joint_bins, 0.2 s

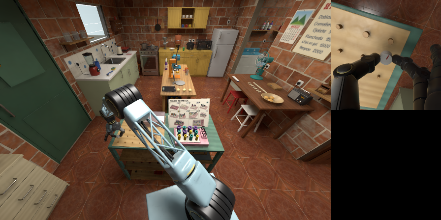R joints -34 54 -2 79 2 46 -53, 725 436 938, 1 0 -100, 9 100 0, 23, tips 0 -23 175, 30 101 174, 0 22 177, -30 96 176. Torso joints 606. Base. Head -15 41. Camera 21 181 1766, 73 -20 -65, -27 -96 0

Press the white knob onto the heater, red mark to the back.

128 117 120 149 137 118 142 13 128 128 128 128 127 129 128 128 128 128 128 128 128 128 128 128 128 128
